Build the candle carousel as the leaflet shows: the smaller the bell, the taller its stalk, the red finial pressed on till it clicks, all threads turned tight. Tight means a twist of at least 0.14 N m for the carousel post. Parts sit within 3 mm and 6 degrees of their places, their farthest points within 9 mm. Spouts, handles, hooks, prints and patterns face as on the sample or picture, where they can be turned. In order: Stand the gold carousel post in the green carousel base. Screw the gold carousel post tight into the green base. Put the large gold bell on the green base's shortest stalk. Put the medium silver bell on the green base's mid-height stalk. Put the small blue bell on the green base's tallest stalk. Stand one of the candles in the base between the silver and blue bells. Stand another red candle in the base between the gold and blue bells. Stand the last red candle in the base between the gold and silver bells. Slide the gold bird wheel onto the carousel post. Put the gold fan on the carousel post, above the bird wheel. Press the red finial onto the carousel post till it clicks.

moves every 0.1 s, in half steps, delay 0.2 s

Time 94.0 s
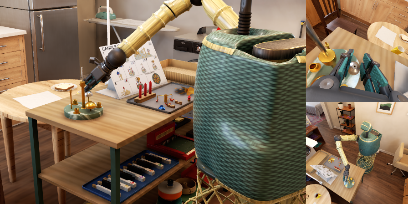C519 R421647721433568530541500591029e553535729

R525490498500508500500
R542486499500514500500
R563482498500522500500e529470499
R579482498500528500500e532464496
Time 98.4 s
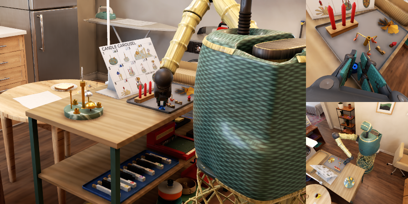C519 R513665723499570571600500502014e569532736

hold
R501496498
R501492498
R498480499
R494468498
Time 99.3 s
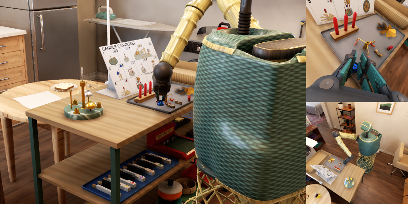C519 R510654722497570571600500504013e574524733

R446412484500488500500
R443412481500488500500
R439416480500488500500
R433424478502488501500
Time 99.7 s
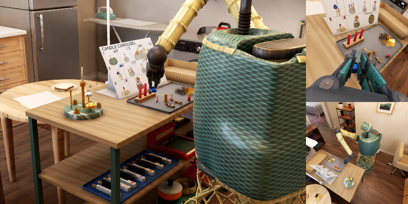C519 R499635718491571570599500512013e579513726

R424434476502488501500
R416444472499488502500
R413452471499486502500
R409454470500486500500
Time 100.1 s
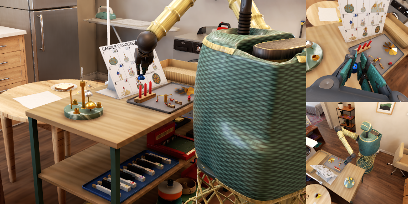C519 R482620713485570569598500521013e577508720

R407456469500488500500
R405456467499488502500
R407456469501486502500
R409460470502486501500
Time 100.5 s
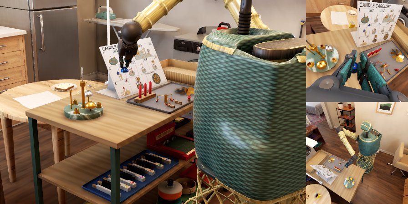C519 R462610706479571567595499530013e567508714

R409472468500486500500
R407488469499486502500
R408508472501488502500
R410526472501488502500
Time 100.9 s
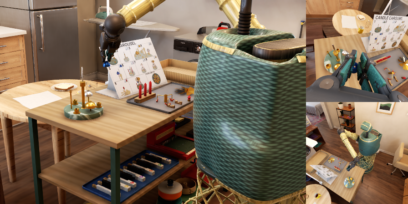C519 R442604699473571565592499539013e556510708

R411542477501486502500
R413552485499486502500
R422558504500486500500
R429560518499486502500
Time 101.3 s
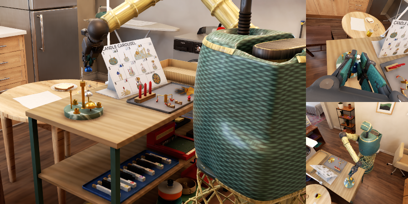C519 R422612694467571563588499547013e541520704

R438558529501488502500
R447556536502488501500
R458544532499490502500
R471532525499492502500
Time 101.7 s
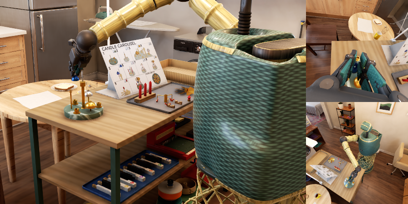C519 R408624700462570560584499555013e532531705

R486520515500494500500
R494510507
R497502503
hold
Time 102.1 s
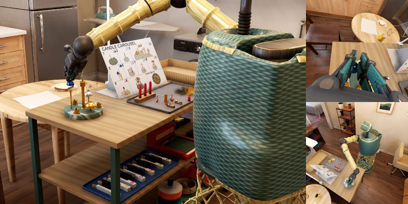C519 R404629703459571558581499558013e530536707

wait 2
R500502500
R500506500498500499500
R500514500496500499500
R499520502
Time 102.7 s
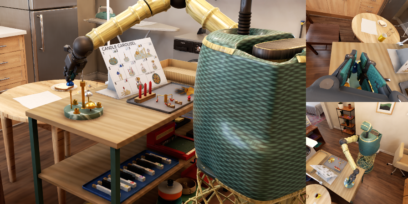C519 R403630704459571558581500558013e530537707

R499526502499498498500
R500530500
R502530499498500499500
R502526499
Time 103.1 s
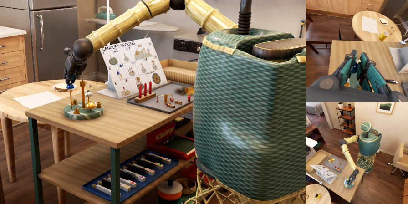C519 R403634704460572556581500559013e528540709

R500522500
R500518500
R500512500
R500506500
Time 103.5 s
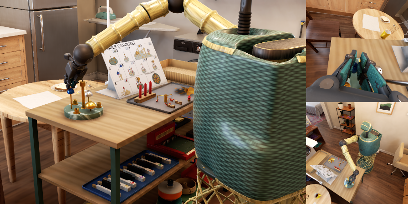C519 R403640704460573555581500559013e527543709

hold
hold
R501500498500500500515
hold
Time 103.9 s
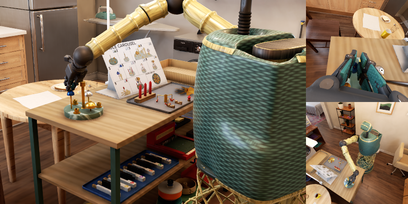C519 R403641704460573555581500559013e527543709

hold
hold
hold
hold
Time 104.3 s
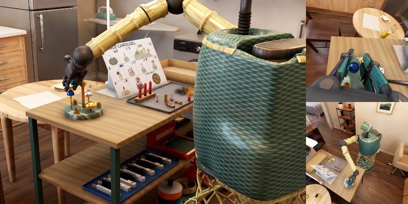C519 R403641704460573555581500559028e527543709

R502496499500500500504
R503494497
R506486491
R513478483
R520464472
R526454463502498501500
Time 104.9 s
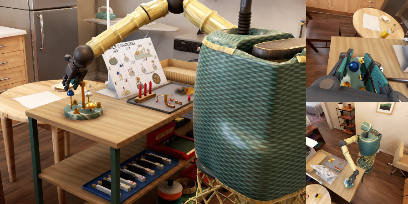C519 R404639702460573555581500559032e528541709

R534444459502496501500
R542442459500496500500
R556448467500496500500
R570458479502496501500
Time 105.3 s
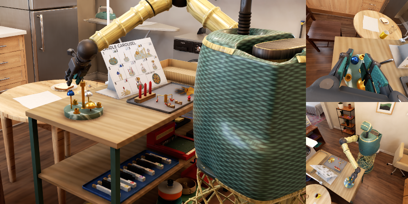C519 R411629694458572555580500561032e534531707

R582474495502494501500
R591486508500494500500e571456527
R596498521500494500500
R596504529500494500500
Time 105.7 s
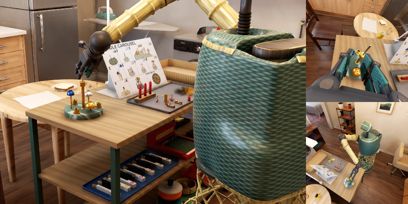C519 R427621691455571554577500564032e547520711

R595514542500496500500
R590520551502496501500
R584524557502496501500
R581528563500494500500
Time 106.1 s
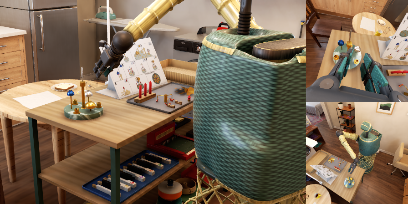C519 R447622698452570553574501567032e564516721

R579528562500494500500
R579530562502496501500
R572532565502496501500
R563534568502494501500
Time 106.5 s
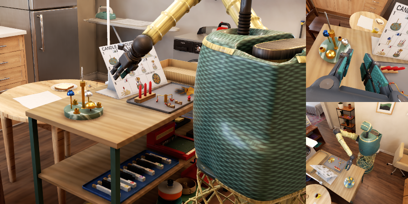C519 R465628711449569551571501570032e582519732

R551540573502494501500
R539544579502494501500
R531546579
R529544572500496500500
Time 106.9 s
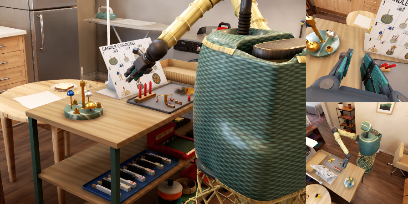C519 R478636727446568550568500574032e597527743

R532538560502494501500
R539530550502494501500
R538520535502496501500e549520517
R534512521502498501500e539510508
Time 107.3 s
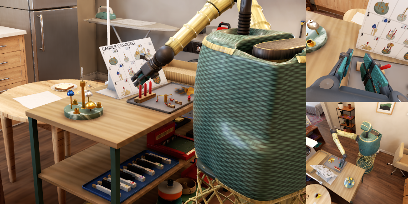C519 R485646742444567548565500576032e609535750

R520506509e525508507
R510504503500498500500e514504504
R504500501e506500500
R502500501e502498499
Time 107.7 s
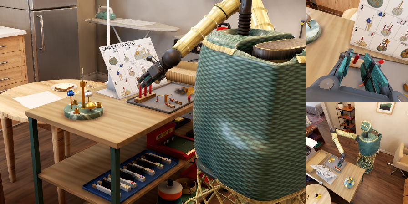C519 R491648746442567548563499577032e615537752

hold
hold
hold
hold
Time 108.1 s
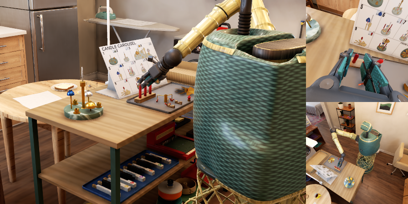C519 R492648746442567547563499578032e616537752

R496502501
R492508506
R487514511
R482520514
R479522515
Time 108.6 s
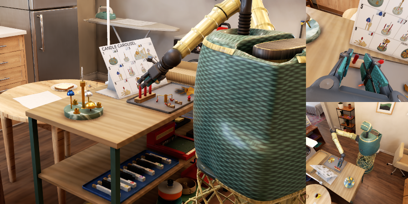C519 R491650747442567547563499578032e614538752

R479522515
R482518514
R485516510
R490512506
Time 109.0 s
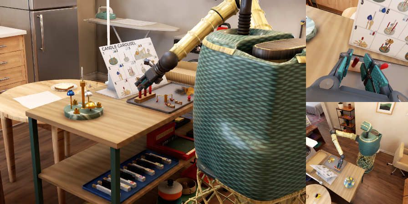C519 R486654751442567547563499578032e610542754

R495506505
hold
hold
hold
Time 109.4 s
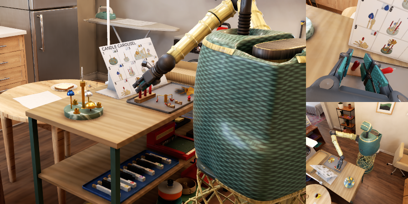C519 R484657752442567547563499578032e608544754

R498500499500500500468
hold
hold
hold
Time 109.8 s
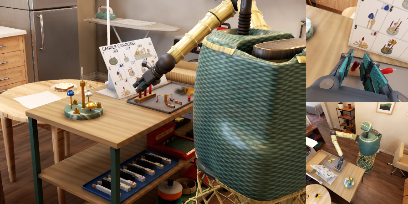C519 R484657752442567547563499578013e608544754

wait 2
R501496498
R501492498
R500482500
R500472500
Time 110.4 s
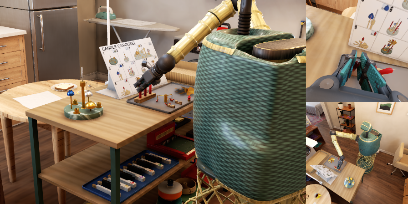C519 R484656752442567547563499578013e608543754

R498458499
R495452497
R482452491500496500500
R467456485500490500500
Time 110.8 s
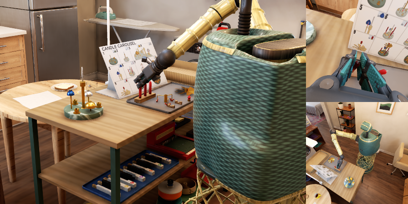C519 R484648752442567547563500578013e610537751

R445462479500484500500e467464475
R427470470500480500500e450472477
R414474465500478500500e442480478
R409476461500476500500e438484477
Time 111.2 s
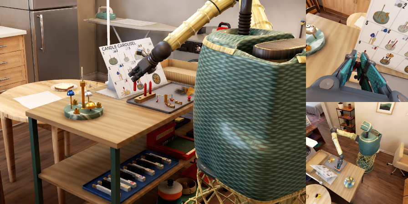C519 R473639748438567541554499584013e604530746

R407476461499474502500e434484474
R407476459499472502500
R407476459500472500500
R407478461500474500500
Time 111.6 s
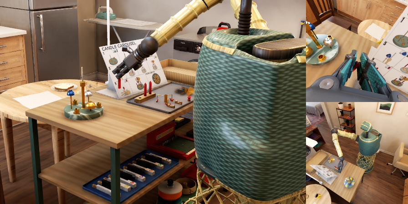C519 R453635739431567528537499593013e589526740

R407478461499474502500
R407476461499474502500
R411478462500474500500
R415482463502476501500
